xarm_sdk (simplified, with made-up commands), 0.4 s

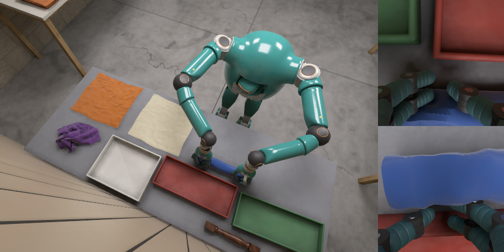R 644 -99 43, 26 0 -97, 0 100 0, 14, tips 0 -16 145, 12 17 148, -12 15 147. L 643 125 45, 25 0 -97, -1 -100 0, 13, tips 0 15 145, 12 -15 147, -12 -15 147. Base. Camera 922 -72 1116, -39 -15 -91, -40 92 2
right.set_servo_cartesian([643.5, -99.5, 42.6, 179.8, 14.9, 179.8])
right.set_gripper_position(95)
right.move_thumb(0.0, -15.5, 145.3)
right.move_index(11.5, 16.7, 147.7)
right.move_middle(-11.5, 14.6, 146.7)
left.set_servo_cartesian([643.2, 125.4, 45.1, -179.9, -14.7, -0.4])
left.set_gripper_position(89)
left.move_thumb(0.0, 15.4, 145.4)
left.move_index(11.5, -14.5, 146.7)
left.move_middle(-11.5, -15.2, 147.4)
base.move(0.0, 0.0, 0.0)

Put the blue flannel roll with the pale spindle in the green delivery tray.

right.set_servo_cartesian([645.5, -99.8, 45.7, 179.8, 15.0, 179.8])
right.set_gripper_position(89)
right.move_thumb(0.0, -15.2, 145.2)
right.move_index(11.5, 13.4, 145.8)
right.move_middle(-11.5, 14.6, 146.4)
left.set_servo_cartesian([644.6, 124.5, 48.0, -179.9, -14.7, -0.4])
left.set_gripper_position(87)
left.move_thumb(0.0, 15.5, 145.4)
left.move_index(11.5, -14.1, 145.9)
left.move_middle(-11.5, -14.1, 146.4)
base.move(0.0, 0.1, 0.0)
